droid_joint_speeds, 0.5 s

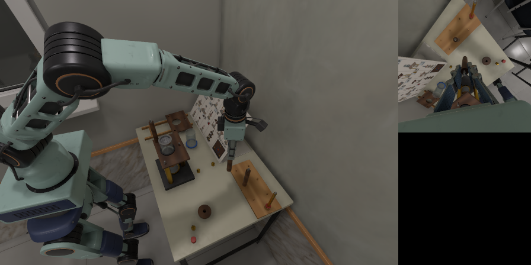R joints 23 47 32 81 -27 58 -146, 612 -33 286, 2 0 -100, -34 -94 0, 18. Torso joints 441. Base. Camera 424 -428 874, 12 66 -74, 97 -23 -4

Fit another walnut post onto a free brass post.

[-0.09, -0.56, 0.16, 0.78, 0.15, -0.23, 0.41, 1.00, 0.000, 0.000, 0.000, 0.000]
